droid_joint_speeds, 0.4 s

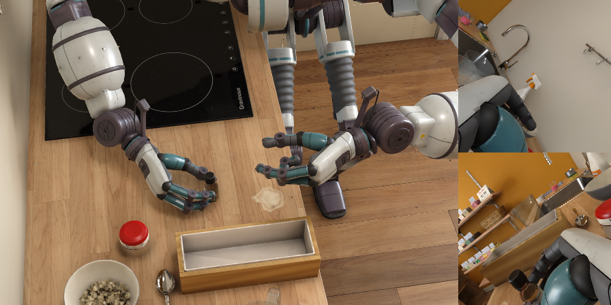R joints 47 114 -43 123 -128 -28 -68, 593 -390 41, 20 92 -35, 98 -21 1, 24, tips 22 36 153, 30 81 155, 6 80 153. L joints 113 25 -69 108 69 -25 100, 674 -270 234, -35 -93 -12, -93 35 1, 26, tips 21 -26 154, 22 -91 154, 9 -54 93. Torso joints 291. Camera 1590 -457 1418, -62 7 -78, 14 99 -2

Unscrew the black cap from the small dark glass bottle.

[0.00, -0.01, 0.00, 0.00, 0.00, 0.00, -0.01, 0.92, -0.004, 0.000, 0.000, 0.000, 0.000, 0.000, 0.000, 0.000, 0.000, 0.02, 0.01, -0.03, -0.03, 0.16, 0.05, -0.15, 0.78, 0.000, 0.000, 0.000, 0.000, 0.000, 0.000, 0.000, 0.000, 0.000, 0.000]
